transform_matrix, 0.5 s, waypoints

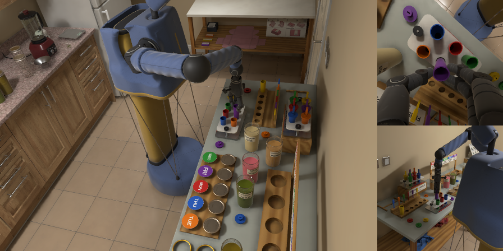R 568 -31 159, -1 1 -100, -74 68 1, 27, tips 0 -25 176, 15 25 177, -15 24 178. Base. Camera 1188 -1380 1397, -44 59 -68, 86 50 -11
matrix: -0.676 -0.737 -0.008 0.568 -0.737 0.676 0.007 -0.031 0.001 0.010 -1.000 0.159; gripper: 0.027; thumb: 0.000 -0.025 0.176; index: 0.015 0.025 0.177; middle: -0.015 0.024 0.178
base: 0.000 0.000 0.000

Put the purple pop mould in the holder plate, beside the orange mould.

matrix: -0.676 -0.737 -0.008 0.569 -0.737 0.676 0.007 -0.031 0.000 0.011 -1.000 0.152; gripper: 0.013; thumb: 0.000 -0.014 0.172; index: 0.015 0.015 0.174; middle: -0.015 0.015 0.175
